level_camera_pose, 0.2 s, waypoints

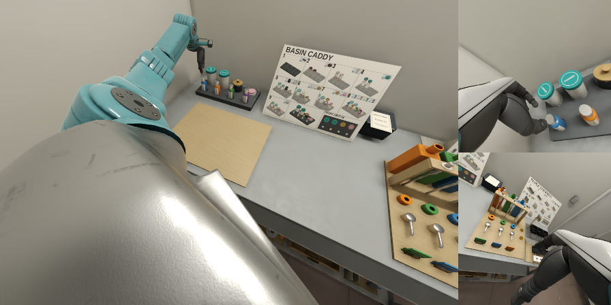R 547 277 -173, 0 100 0, 83 0 56, 96, tips 15 -12 123, 21 106 124, 4 106 125. L -136 390 786, 0 100 0, -5 0 -100, 18, tips 15 -24 124, 16 -70 125, 6 -43 74. Base. Camera 538, 0 82 57, 100 0 0
R637569207500600500583500556096t500500500i500500500m500500500 L466597446500600500495500400018t500500500i500500500m500500500 B500500500

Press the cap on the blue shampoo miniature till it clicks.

R637569207501600500583499556096 L466596446500600500480501402018
